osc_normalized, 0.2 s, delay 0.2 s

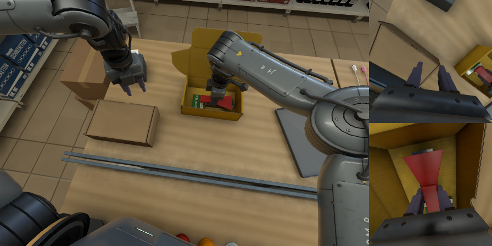R 571 11 901, 0 0 -100, -98 -21 0, 35. L 429 280 1040, -1 -1 -100, 64 -77 0, 40. Base. Camera 212 19 1466, 34 12 -93, 34 -94 0

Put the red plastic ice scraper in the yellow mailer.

[0.000, 0.000, 0.000, 0.000, 0.000, 0.000, -0.03, 0.000, 0.000, 0.000, 0.000, 0.000, 0.000, 0.14, 0.000, 0.000, 0.000]
